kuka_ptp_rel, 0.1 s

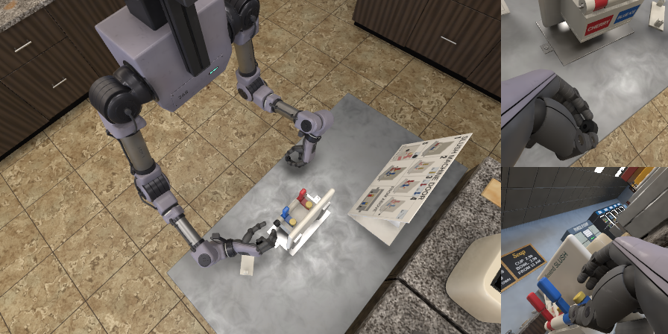R joints 6 15 68 124 -65 -36, 474 -130 990, 0 100 1, 96 0 28, 32, tips 15 24 124, 23 71 125, 5 71 126, -11 40 66, -27 38 60. L joints -4 1 107 32 -102 8, 326 160 925, -62 -40 -68, -79 29 55, 17, tips 16 -31 124, 22 -63 125, 5 -63 125, -12 -43 56, -28 -40 50. Torso joints 620. Base. Camera 640 -281 2010, -34 25 -91, 71 70 -7

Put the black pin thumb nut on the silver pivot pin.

R: PTP_REL {A1 0.87, A2 -1.05, A3 -2.38, A4 -0.38, A5 -0.58, A6 -1.59}
R: GRIP(32.8)
R: SET_middle({middle_x 0.0, middle_y -1.0, middle_z -0.8})
L: PTP_REL {A1 1.89, A2 1.21, A3 -2.45, A4 2.80, A5 -0.71, A6 7.35}
L: GRIP(1.7)
L: SET_thumb({thumb_x 0.3, thumb_y -1.4, thumb_z -0.5})
L: SET_middle({middle_x 0.0, middle_y 1.2, middle_z -1.0})
